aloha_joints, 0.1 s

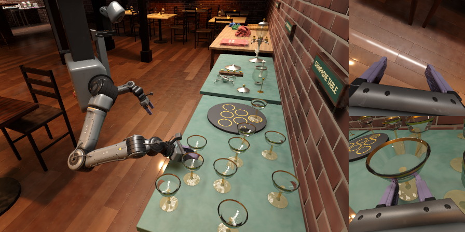R joints -42 27 70 122 -54 -12 -118, 323 -629 780, 87 -20 -44, -22 -97 0, 42. L joints -1 26 0 104 -66 -50 -136, 469 254 531, 42 -25 -87, -54 -84 -2, 94. Torso joints 171. Base. Camera -103 -1234 1450, 40 75 -53, 88 -48 -1
[-0.012, 0.446, -0.009, 1.813, -1.151, -0.866, -2.368, 1.00, -0.730, 0.477, 1.230, 2.133, -0.947, -0.206, -2.064, 0.45, 0.171, 0.000, 0.000, 0.000]

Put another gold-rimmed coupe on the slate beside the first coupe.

[-0.013, 0.446, -0.008, 1.814, -1.151, -0.865, -2.368, 1.00, -0.703, 0.500, 1.183, 2.100, -0.920, -0.229, -2.085, 0.45, 0.171, 0.000, 0.000, 0.000]
